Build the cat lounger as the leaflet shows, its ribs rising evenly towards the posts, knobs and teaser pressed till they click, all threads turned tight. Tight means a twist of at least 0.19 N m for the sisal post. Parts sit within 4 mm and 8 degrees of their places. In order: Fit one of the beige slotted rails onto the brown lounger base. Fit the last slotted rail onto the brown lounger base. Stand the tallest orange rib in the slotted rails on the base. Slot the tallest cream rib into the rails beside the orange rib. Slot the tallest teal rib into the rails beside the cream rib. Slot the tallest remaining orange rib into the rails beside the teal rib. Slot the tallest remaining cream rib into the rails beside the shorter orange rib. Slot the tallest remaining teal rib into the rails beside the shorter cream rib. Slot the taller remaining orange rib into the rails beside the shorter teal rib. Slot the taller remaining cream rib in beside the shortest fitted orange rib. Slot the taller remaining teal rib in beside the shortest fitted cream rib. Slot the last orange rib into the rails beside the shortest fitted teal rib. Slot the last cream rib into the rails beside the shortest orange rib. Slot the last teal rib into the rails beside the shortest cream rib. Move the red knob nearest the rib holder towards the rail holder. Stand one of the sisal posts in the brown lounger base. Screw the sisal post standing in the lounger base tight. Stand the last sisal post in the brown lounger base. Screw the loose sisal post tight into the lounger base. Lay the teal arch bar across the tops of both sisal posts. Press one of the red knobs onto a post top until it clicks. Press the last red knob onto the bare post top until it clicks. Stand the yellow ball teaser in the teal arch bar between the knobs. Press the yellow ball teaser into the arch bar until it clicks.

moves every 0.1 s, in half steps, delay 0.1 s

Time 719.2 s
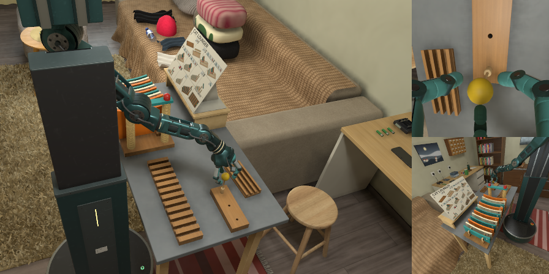C541 R552778505522597498403522512054t500465653i531518652m469518652e464700501

Rt500505500
R504506498t500505500i496498500m503498500
Rt500505500i496498500m503498500
Rt500505500i496498500m503498500
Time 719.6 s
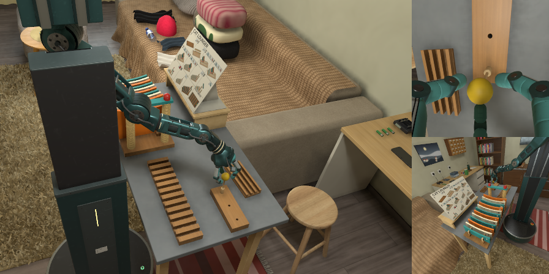C541 R552778505522597498403522512045t500471652i527515652m473516652e464700501

Rt500505500i496498500m503498500
Rt500505500i496498500m503498500
Rt500505500i496498500m503498500
Rt500505500i496498500m503498500
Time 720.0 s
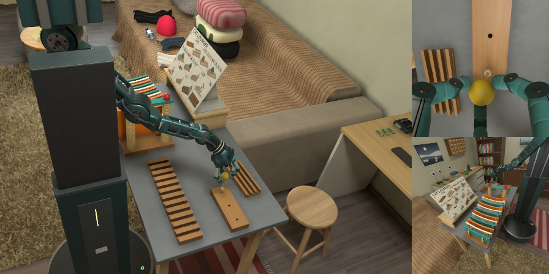C541 R552778505522597498403522512034t500477652i522513652m476514652e464700501

Rt500501500i499499500m501500500
Rt500505497i493496497m507496497
Rt500510495i487492493m513493494
Rt500513493i484491491m516491492
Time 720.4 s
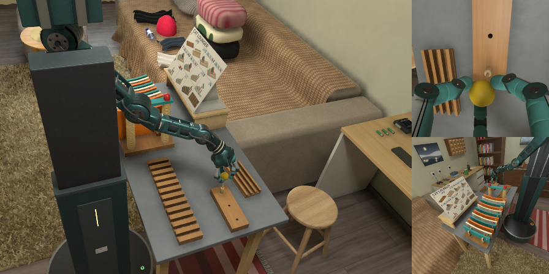C541 R552778505522597498403522512031t500479653i521512653m477513652e464700501

Rt500512494
Rt500511495i485492493
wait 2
R502488497
R502472497
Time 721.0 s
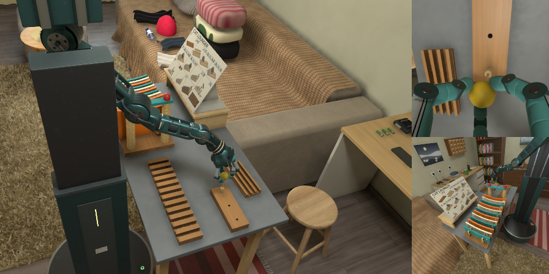C541 R552778505522597498403522512028t500480651i520511652m478513651e464700501

R497456501
R491446507499498502500
R474436520499496502500
R456428535497494501500
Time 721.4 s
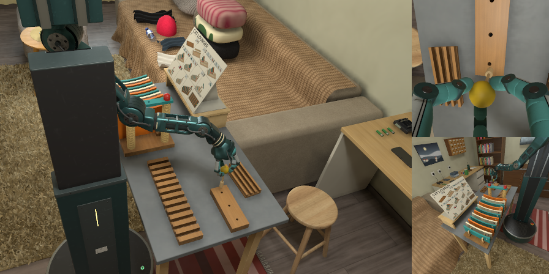C541 R551767506522597498403522511028t500480651i520511652m478513651e459704501

R443428545496494500500
R437430551496492500500
R434438557498492496500
R432442560498490492500
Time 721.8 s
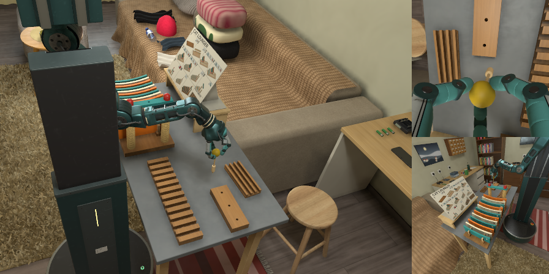C541 R538752516523597496403524506028t500480651i520511652m478513651e447711504

R431444562499488490500
R433442558501486491500
R434438554500484496500
R434432549500482500500
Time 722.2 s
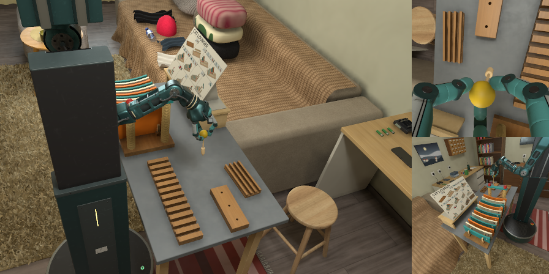C541 R524740529531595498405531497028t500480651i520511652m478513651e435716507

R434434549500482504500
R430442552499484506500
R427450557499484509500
R423456559499484509500
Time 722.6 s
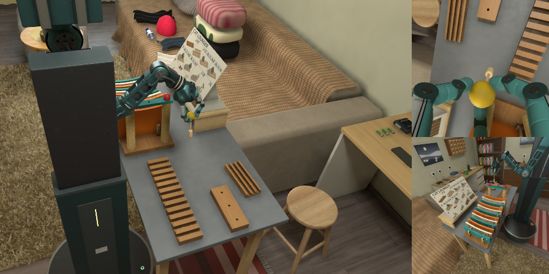C541 R509726540529596500405529485028t500480651i520511652m478513651e431717509

R421458560500484507500
R420462562500486507500
R420466562500486507500
R420470565500486507500
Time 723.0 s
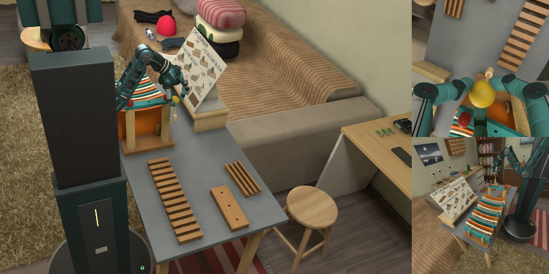C541 R492718553525597503406525475028t500480651i520511652m478513651e429716514

R419472566501486505500
R419474566501486505500
R422476561501486505500
R431482555501488505500
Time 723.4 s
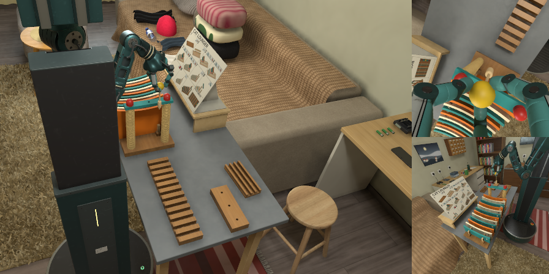C541 R475712566522597505409522466028t500480651i520511652m478513651e427715522

R448490541
R469498526501496503500i484492493
R487500511
hold
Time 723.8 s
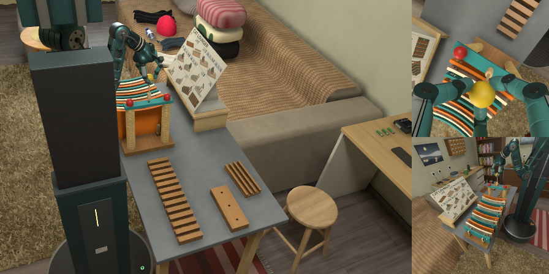C541 R465710575520598507410521462028t500480651i520511652m478513651e424713528

Ri484492493
Ri484492492
Ri484492492
Ri484492492
Ri484492493
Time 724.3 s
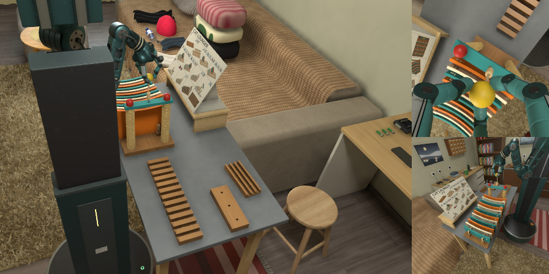C541 R464710575519598507410521462028t500480651i520511652m478513651e424713529

R503500495i484492493
Ri484492493
Ri484492492
Ri484492492
Ri484492492
R504504498i484493492
R505508496501500498500i484493492
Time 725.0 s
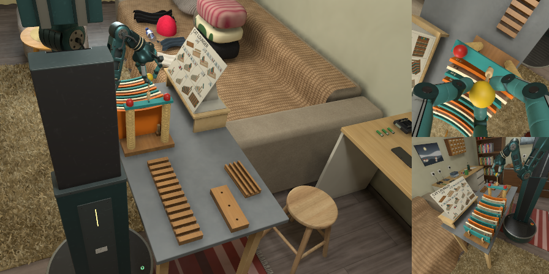C541 R464710575519598507410521462028t500480651i520511652m478513651e424713529

R504512493502500497500i484493493
R504514493i484493493
R503516495i484493493
R504516498i484493492
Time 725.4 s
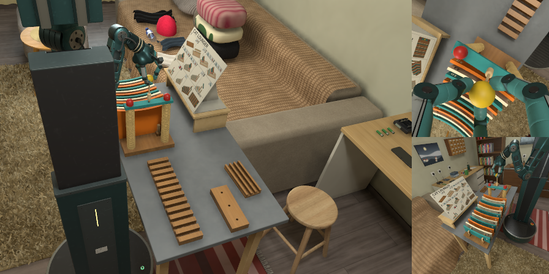C541 R465711574521597508410522462028t500480651i520511652m478513651e423714526

R502516497i484493492
R502518497i484493493m515492494
R502518497i485493493m515492494
R504508498t500506498i487495494
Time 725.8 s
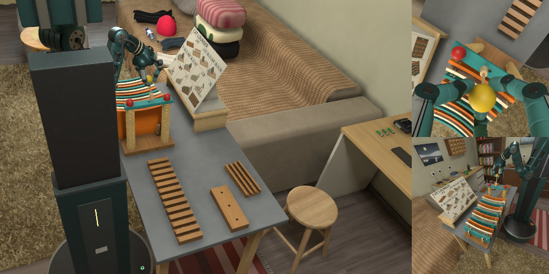C541 R465714574521597508410522462022t500484650i517510650m481511650e421715524

Rt500504499i495497498m505497498
Rt500504500i497498500
Rt500504499i496498499m503498499
Rt500495505i507504507m493504507
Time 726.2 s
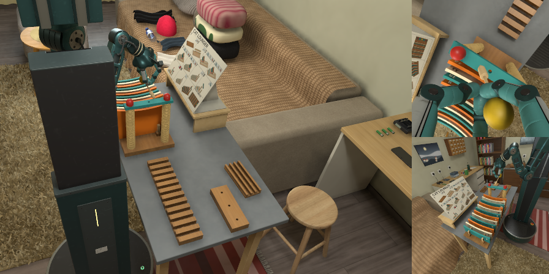C541 R465715574521597508410522462000t500491648i506504646m492505646e421716523

Rt500497504i505503506m494504506
R500500496t500499503m496502505
Rt500503501i498499502m502499502
R502502497t500504500i496498500
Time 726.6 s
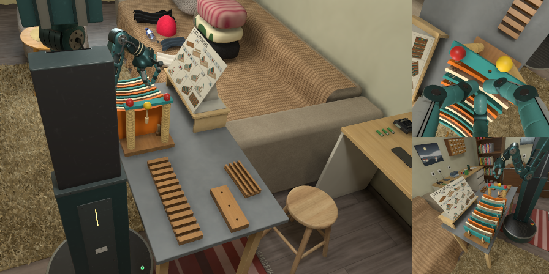C541 R465715574521597508410522462010t500489652i511507652m487508652e421716523

Rt500505500i495497500m505497500
Rt500505500i495497500m506497500
Ri495497500m505497500
Rt500502499i497498498m503498498
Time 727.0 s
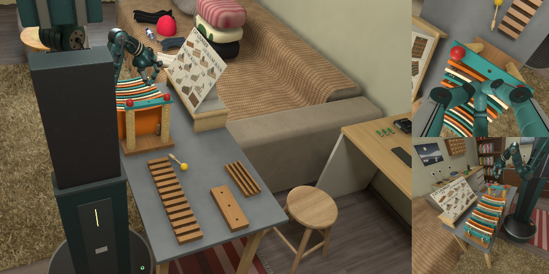C541 R465715574521597508410522462001t500493653i508505653m491505653e421716523

Rt500506497i493496496m507496496
Ri493496496
hold
hold
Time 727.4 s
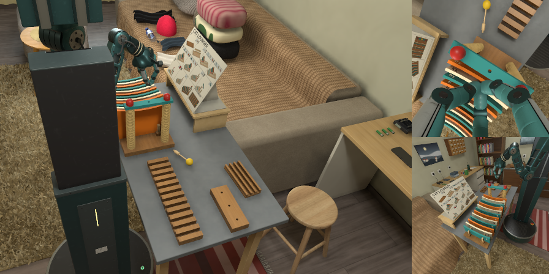C541 R465715574521597508410522462000t500493653i507504653m493504653e421716523

hold
hold
Rt500505497
hold
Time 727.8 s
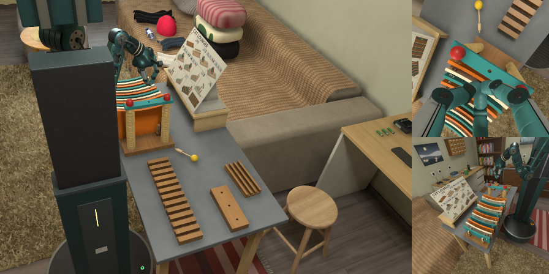C541 R465715574521597508410522462000t500493653i507504653m493504653e421716523

hold
Ri494497497m505497497
hold
Rt500505498
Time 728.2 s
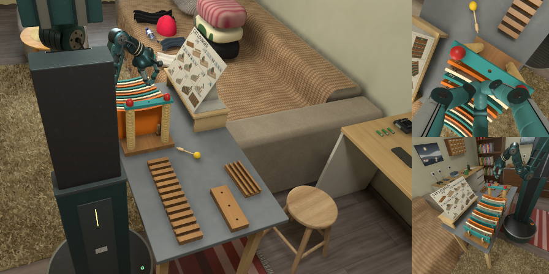C541 R465715574521597508410522462000t500493653i507504653m493504653e421716523

hold
hold
Rt500504497
hold
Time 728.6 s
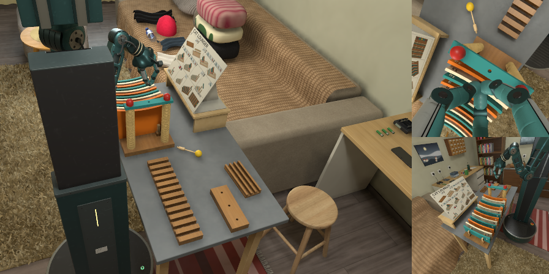C541 R465715574521597508410522462000t500493653i507504653m493504653e421716523

Ri495497496
Ri495497497
hold
R502496497
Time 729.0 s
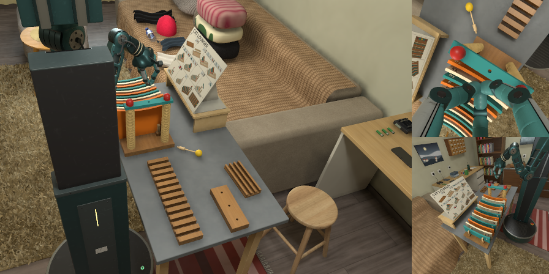C541 R465715574521597508410522462000t500493652i507504653m493504653e421716523

R502484497t500504498
R502474497i495497497
R504468498
R504474498
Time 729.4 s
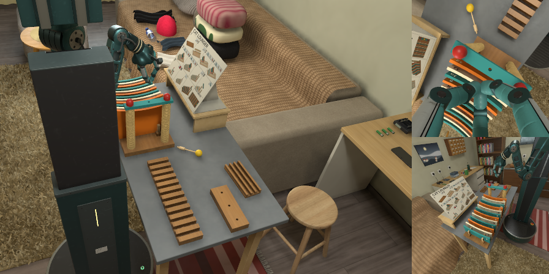C541 R464711574521597508410523462000t500493652i507504653m493504653e422715526

R504486498
hold
hold
hold
Ri496498497
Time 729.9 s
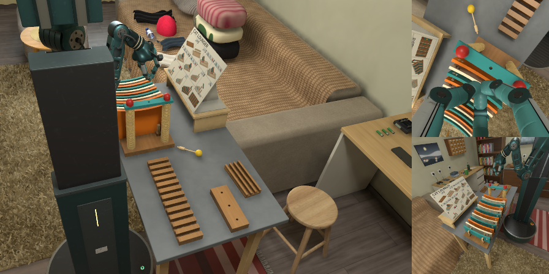C541 R464708574521597508410523462000t500493652i507504653m493504653e424713529

hold
Rt500503498m504498497
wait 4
B500500494
B500500484
B500500471
